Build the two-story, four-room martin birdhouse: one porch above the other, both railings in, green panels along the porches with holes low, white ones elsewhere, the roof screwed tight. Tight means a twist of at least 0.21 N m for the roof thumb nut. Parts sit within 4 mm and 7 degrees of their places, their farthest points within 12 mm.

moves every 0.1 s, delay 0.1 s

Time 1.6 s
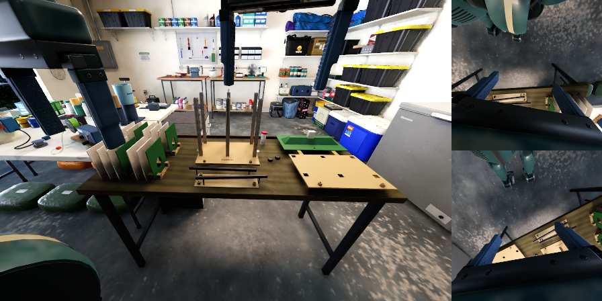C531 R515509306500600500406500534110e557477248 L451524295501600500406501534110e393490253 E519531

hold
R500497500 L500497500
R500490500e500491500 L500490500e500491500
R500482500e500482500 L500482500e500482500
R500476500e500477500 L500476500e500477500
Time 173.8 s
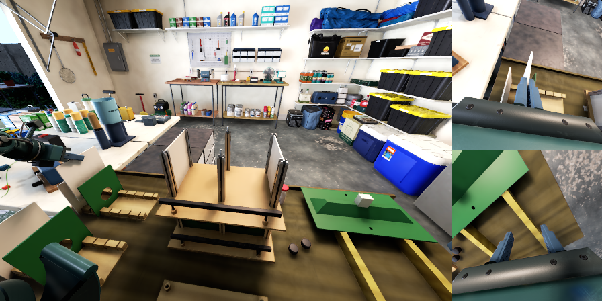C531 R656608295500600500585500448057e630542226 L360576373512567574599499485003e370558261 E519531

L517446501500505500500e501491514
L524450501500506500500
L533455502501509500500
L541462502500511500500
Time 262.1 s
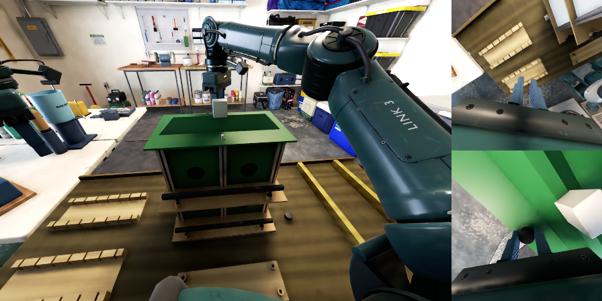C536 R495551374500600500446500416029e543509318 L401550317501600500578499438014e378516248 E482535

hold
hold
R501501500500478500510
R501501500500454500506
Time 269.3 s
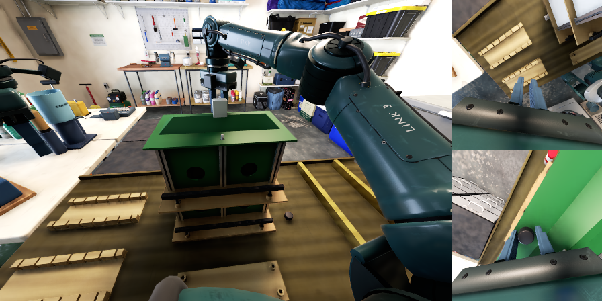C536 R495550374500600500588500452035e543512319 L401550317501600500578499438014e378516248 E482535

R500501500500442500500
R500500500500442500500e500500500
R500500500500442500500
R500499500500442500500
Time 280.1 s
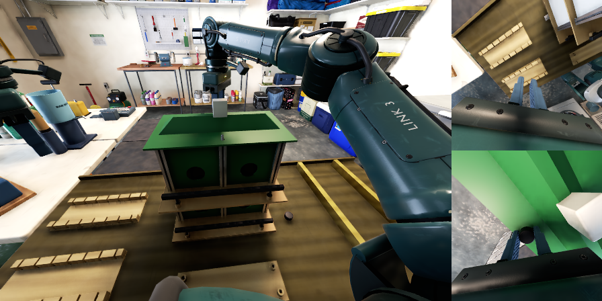C536 R495551373500600500449500414029e543509318 L401550317501600500578499438014e378516248 E482535

hold
hold
R501499500500477500510
R501499500500454500506
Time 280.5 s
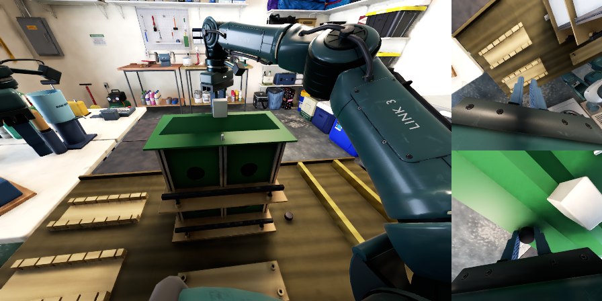C536 R495551373500600500447500415029e543509318 L401550316501600500578499438014e378516248 E482535

R500499500500443500500
R500499500500442500500
R500499500500442500500
R500499499500442500500
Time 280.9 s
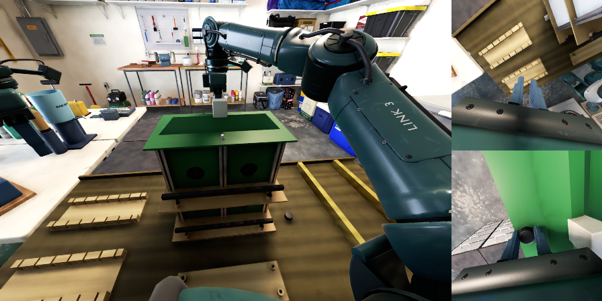C536 R495551374500600500524500403029e543511318 L401550316501600500578499438014e378516248 E482535

R500500499500442500500
R500501500500441500500
R500501500500442500500
R500500500499442500500
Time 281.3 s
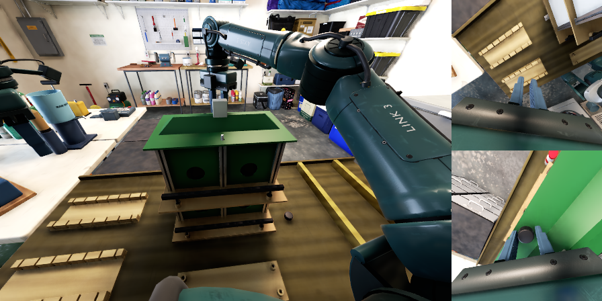C536 R495551373500600500589500453035e544512319 L401550317501600500578499438014e378516248 E482535

R500500500500442500500
R500500500500442500500
R500500500500442500500
R500500500500442500500
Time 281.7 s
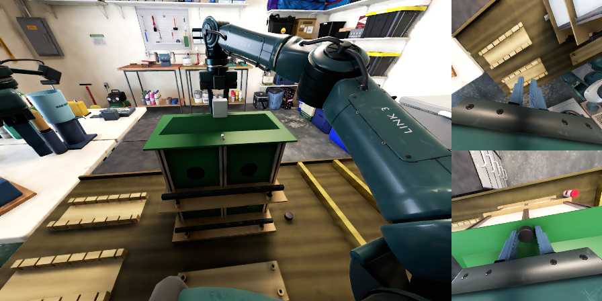C536 R495551373500600499594500534035e543514320 L401550317501600500578499438014e378516248 E482535

R500500500500442500500
R500500500500442500500
R500500500500442500500
R500500500499442500500e499499499
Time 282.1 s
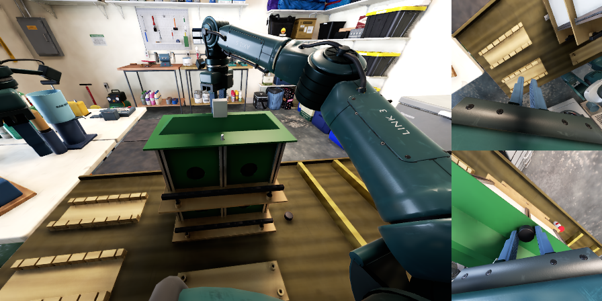C536 R495551373501600500537500593035e544515321 L401550316501600500578499438014e378516248 E482535

R500500500499442500500
R500500500500442501500
R500500500500442501500
R500500500500442500500
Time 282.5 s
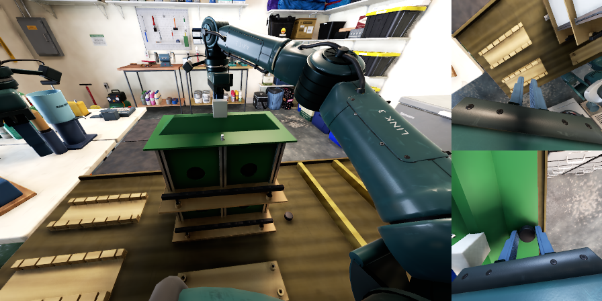C536 R495551373500600500456500590035e544516321 L401550317501600500578499438014e378516248 E482535

R500500500500442500500
R500500500500442500500
R500500500500442500500
R500500500500442500500
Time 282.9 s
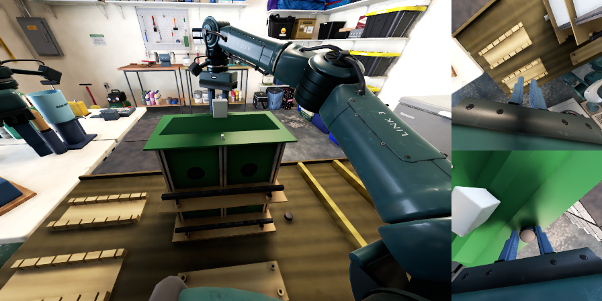C536 R495551373500600500404500528035e544517321 L401550317501600500578499438014e378516248 E482535

R500500500500442500500
R500500500500450500465
R500500500500488500500
R500500500500531500500
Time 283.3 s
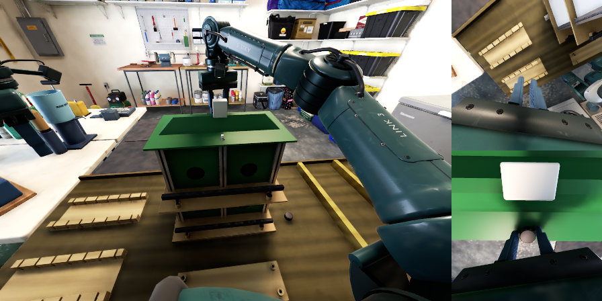C536 R494551373500600500410500457029e544518322 L401550316501600500578499438014e378516248 E482535

R501500501500554500500
R501500501500559499500
R502500501500559499500
R502500501500559500500e500495498
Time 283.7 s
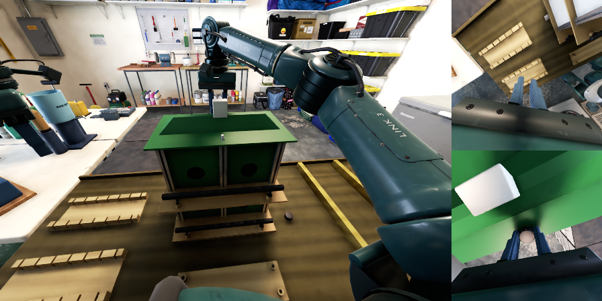C536 R494551373500600500404500528029e544517321 L401550317501600500578499438014e378516248 E482535

R502500501500559500500
R502500501500559499500
R503500500500559499500
R503500500500560500500
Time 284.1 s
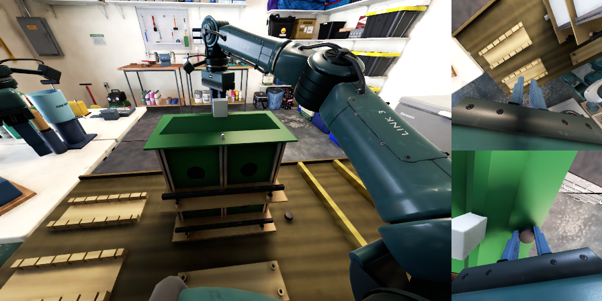C536 R494551373500600500456500590029e543515321 L401549316501600500578499438014e378516248 E482535

R503500500500560500500
R503500500500559499500
R503500499500559499500
R503500499500559500500
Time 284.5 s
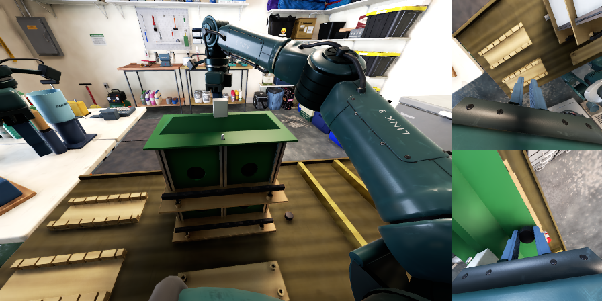C536 R494551374500600500537500593029e543515320 L401550316501600500578499438014e378516248 E482535

R503500499500559500500
R503500499499560499500e499494497
R502500499499562499500
R502500500500562499500
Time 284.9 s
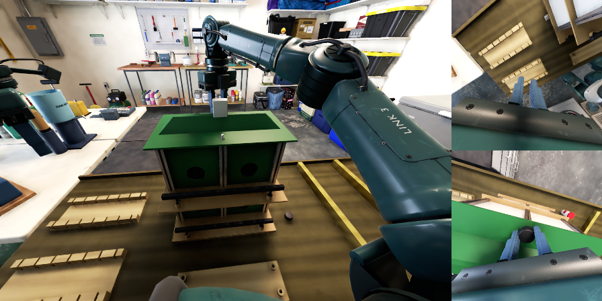C536 R494551373500600499593500537030e543513320 L401550317501600500578499438014e378516248 E482535

R501500501500561500500
R502500501500561500500
R502500501500561500500
R502500501500561499500
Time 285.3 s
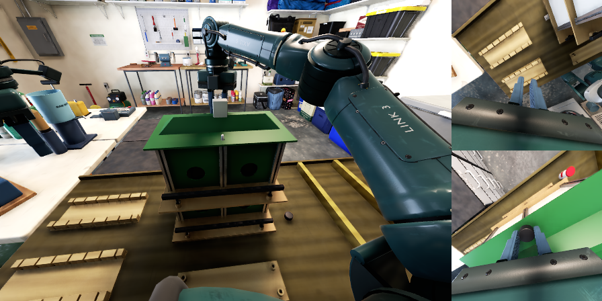C536 R494551373500600500589500455030e544512319 L401550317501600500578499438014e378516248 E482535

R503500501500561499500
R503500501500561499500
R502500500500561500500
R502500500500561500500
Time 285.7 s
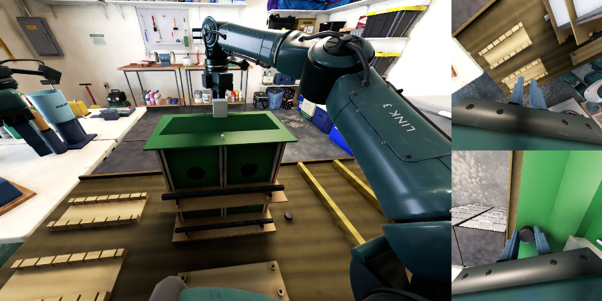C536 R495551374500600500526500404030e544511319 L401550316501600500578499438014e378516248 E482535

R501500499500560500500
R499500500500556500500
R500500500500537500500
R500500501500516500500
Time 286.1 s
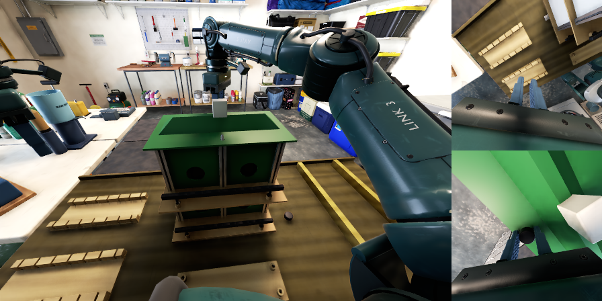C536 R495551373500600500450500413030e543510318 L401550317501600500578499438014e378516248 E482535

hold
hold
R500500501500478500510
R500500501500454500506
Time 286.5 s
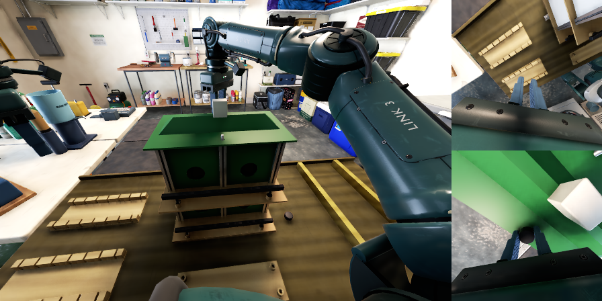C536 R495551373500600500447500415029e543510318 L401550317501600500578499438014e378516248 E482535

R500500500500443500500
R500500499500442500500
R500500499500442500500e500501501
R500500500500448500465
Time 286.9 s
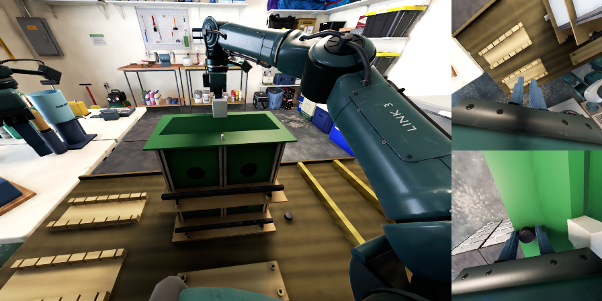C536 R495551373500600500525500403035e544511319 L401550317501600500578499438014e378516248 E482535

R500499500500479500500
R499499498500512500500
R499499498500531500500
R500499499500534500500
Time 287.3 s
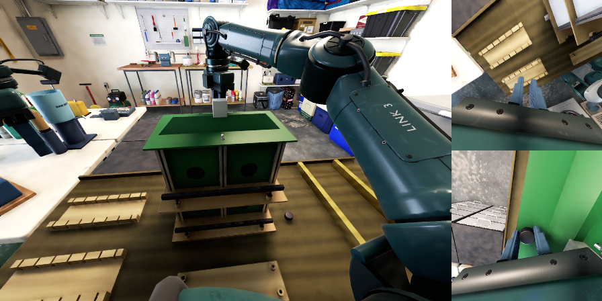C536 R495551374500600500542500409030e543511319 L401550316501600500578499438014e378516248 E482535

R501499499500523500500
R501500499500511500500
hold
hold
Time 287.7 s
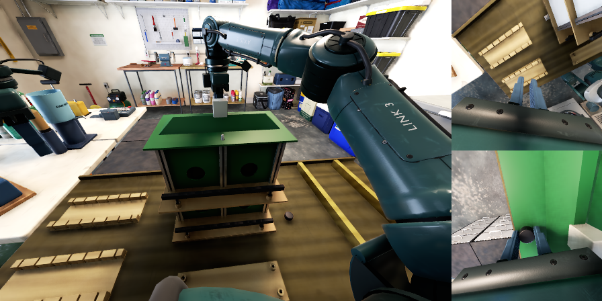C536 R495551373500600500518500402029e544510318 L401550316501600500578499438014e378516248 E482535

R501500499500501500510
hold
hold
hold
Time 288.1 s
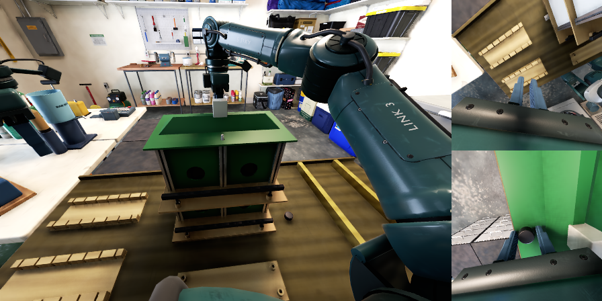C536 R495551373500600500517500401039e544510319 L401550317501600500578499438014e378516248 E482535

hold
hold
hold
R500487500
R501474499500501500509
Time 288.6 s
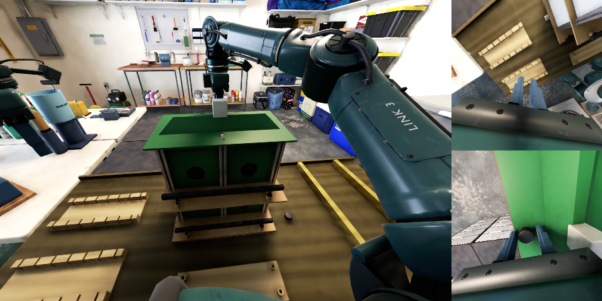C536 R495549373500600500517500401039e543510318 L401550316501600500578499438014e378516248 E482535

R508465495
R517463489500502500500
R530467482500504500500
R539476477500506500500
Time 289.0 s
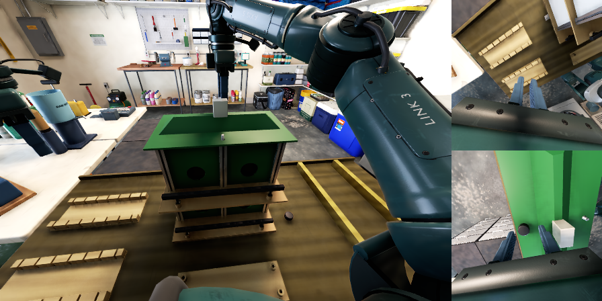C536 R501535369500600500513500401048e548503315 L401550317501600500578499438014e378516248 E482535

R544490474499506500500
R545502473499506500500e560493486
R546509472500507499500
R546511472500507499500
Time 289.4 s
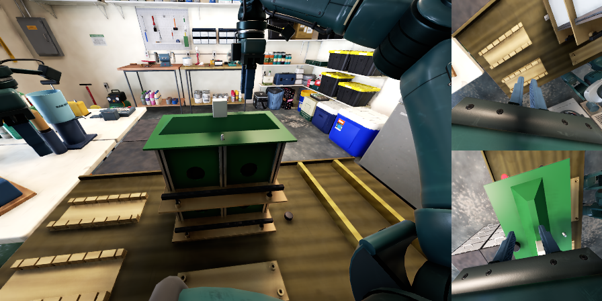C536 R520534358500600501504501400048e573500309 L401550316501600500578499438014e378516248 E482535

R546511472499506500500
R546512472499506500500
R545515473499506500500
R544519474499506500500
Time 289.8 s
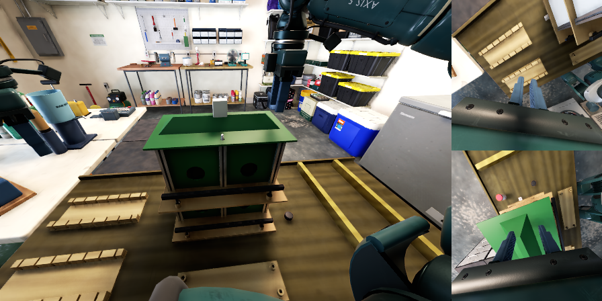C536 R539539345499600500495500400048e595505301 L401550317501600500578499438014e378516248 E482535

R540527476499506499500
R535534479500505499500
R528542483500504500500
R523547486499503500500
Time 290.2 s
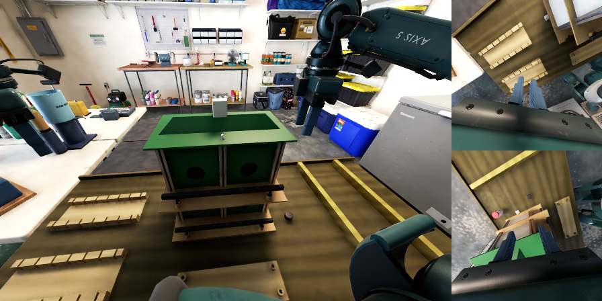C536 R553553336500600501488500401048e611518292 L401550317501600500578499438014e378516248 E482535

R519550489499503499500
R515551492e517526486
R510552494500501500500e513522488
R506553496
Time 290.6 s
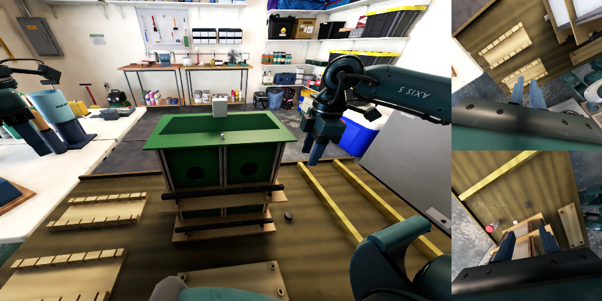C536 R560574332500600500485500401048e618530287 L401549316501600500578499438014e378516248 E482535

R504554498500501500500
R502555499e504520499
R501554499
R501554499
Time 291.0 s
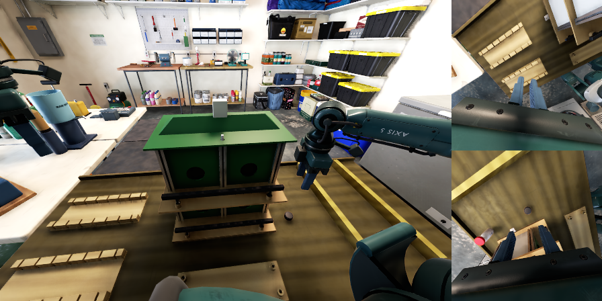C536 R561598331500600500484500401048e620538286 L401550317501600500578499438014e378516248 E482535

R501554500
R501554500e497512508
R501550499e496512508
R501545499
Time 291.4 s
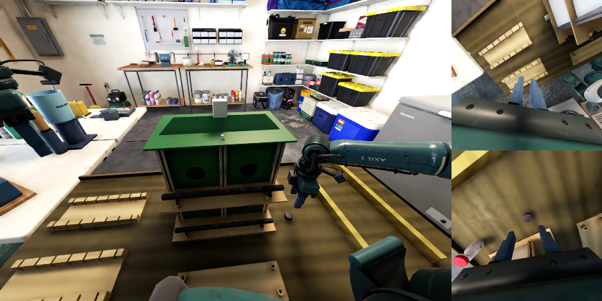C536 R561620331500600499484500401048e618542289 L401550316501600500579499438014e378516248 E482535

R500535500
R500526500
R500514500
hold
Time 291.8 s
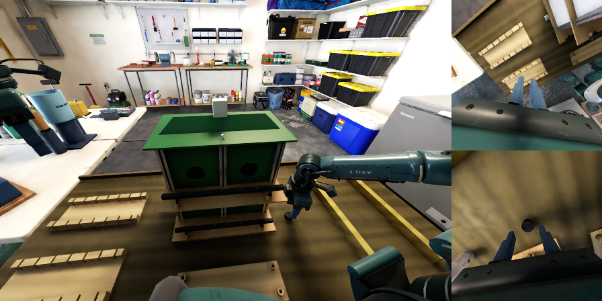C536 R561631331500600500484500401048e616544292 L401550316501600500578499438014e378516248 E482535

hold
hold
hold
R500507499
R500514499
